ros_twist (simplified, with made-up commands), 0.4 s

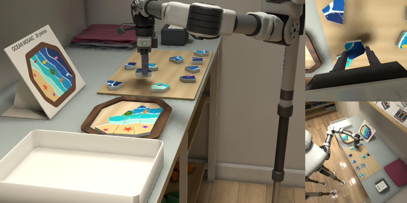R 658 -168 70, 0 0 -100, -21 -98 0, 54. Base. Camera 939 1526 626, -16 -91 -37, -98 18 -2

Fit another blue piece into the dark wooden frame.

twist: {linear: {x: 0.099, y: 0.256, z: -0.001}, angular: {x: 0.01, y: 0.00, z: 1.05}}
gripper: {position: 0.048}
cmd_vel: {linear: {x: 0.000, y: 0.000}, angular: {z: 0.000}}
